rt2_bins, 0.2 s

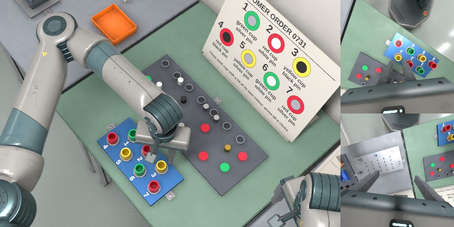R 662 38 216, 0 0 -100, 0 100 0, 128. L 450 332 94, -1 -1 -100, -89 46 0, 32. Camera 323 -109 1267, 14 43 -89, 96 -30 1

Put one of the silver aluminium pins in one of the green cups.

0 128 128 128 128 128 128 0 150 155 128 128 128 128 192
